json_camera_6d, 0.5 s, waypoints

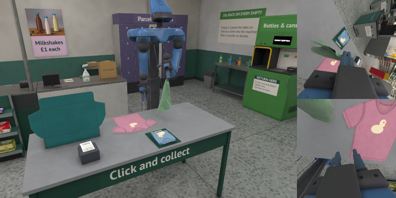R -32 4 1896, 6 97 22, -70 20 -69, 40. L 177 -193 1751, 1 90 -44, -33 -42 -85, 1. Base. Camera 830, -1 -94 -34
{"right": {"position": [-0.032, 0.004, 1.896], "rotation": [0.712, 0.110, -0.694, -0.700, 0.201, -0.686], "gripper": 0.040}, "left": {"position": [0.177, -0.193, 1.751], "rotation": [0.943, -0.158, -0.292, -0.332, -0.416, -0.847], "gripper": 0.001}, "base": [0.000, 0.000, 0.000]}

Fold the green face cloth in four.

{"right": {"position": [-0.032, 0.004, 1.896], "rotation": [0.712, 0.110, -0.694, -0.700, 0.201, -0.686], "gripper": 0.040}, "left": {"position": [0.177, -0.193, 1.751], "rotation": [0.943, -0.158, -0.292, -0.331, -0.416, -0.847], "gripper": 0.001}, "base": [0.000, 0.000, 0.000]}
